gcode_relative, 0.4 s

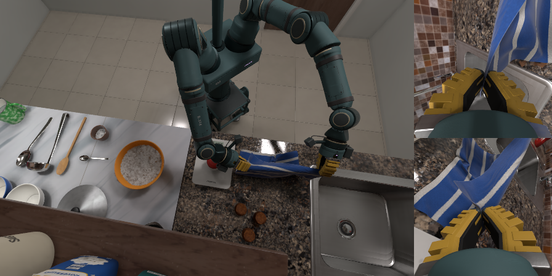R 618 -315 101, 62 53 -58, 72 -10 69, 0. L 806 -118 161, 53 -55 -64, -41 49 -77, 0. Camera 667 -504 840, -29 17 -94, 58 81 -3

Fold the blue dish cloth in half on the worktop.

T1 G91 G1 X-27.9 Y27.6 Z49.6 A3.5 B-2.5 C-0.1 S0.0
T2 G91 G1 X-26.8 Y26.1 Z49.3 A1.0 B0.5 C-1.8 S0.0
